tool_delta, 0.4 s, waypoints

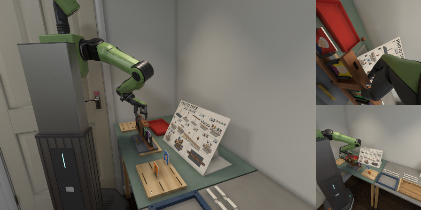R -113 379 1005, 13 84 -52, 92 9 38, 15, tips 16 26 125, 15 67 126, 7 45 62, -10 43 55. Base. Camera 558, -1 28 96, 100 3 0

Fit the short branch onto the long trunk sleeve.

R500500500500500500510t500492500i500508500m500499503r500499503 B500500500
